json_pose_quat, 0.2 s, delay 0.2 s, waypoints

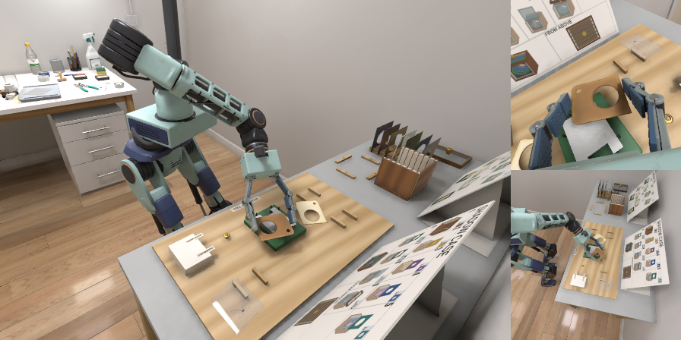R 570 -231 883, 58 -52 -63, -66 -75 1, 92. Base. Camera 781 -732 1379, -40 74 -54, 86 50 5
{"arm": {"position": [0.570, -0.231, 0.883], "rotation": [0.155, 0.845, -0.316, 0.402], "gripper": 0.092}, "base": [0.000, 0.000, 0.000]}

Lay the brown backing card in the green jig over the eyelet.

{"arm": {"position": [0.566, -0.215, 0.883], "rotation": [0.221, 0.782, -0.445, 0.377], "gripper": 0.090}}
